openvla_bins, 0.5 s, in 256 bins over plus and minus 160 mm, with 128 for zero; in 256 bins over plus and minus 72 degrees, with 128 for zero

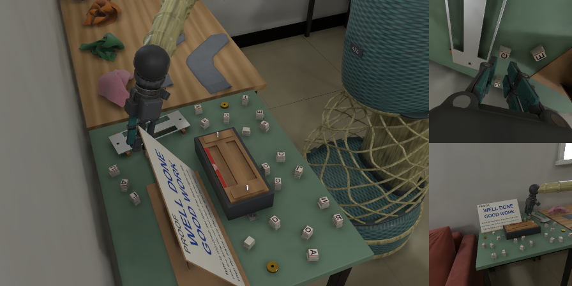R -205 -6 1090, -24 81 54, 57 56 -60, 23. Camera 822, -2 -71 -70

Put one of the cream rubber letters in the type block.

129 135 134 129 128 129 53
